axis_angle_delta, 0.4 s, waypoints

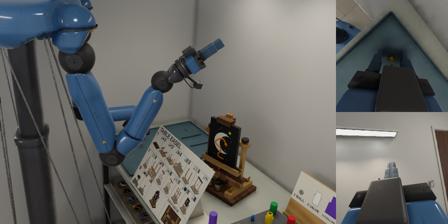R 530 -278 700, 80 -12 58, -14 -99 0, 0. L 285 388 24, -40 30 -87, 61 79 0, 51. Base. Camera 107 -1341 943, 22 89 -40, 97 -22 3

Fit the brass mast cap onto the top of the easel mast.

right position: 0.0 0.0 0.0; rotation: -0.30 0.95 -0.09 0.1; gripper: 0.0
left position: 0.0 0.0 0.0; rotation: -0.23 -0.69 -0.68 0.2; gripper: 0.0
base: 0.0 0.0 0.0
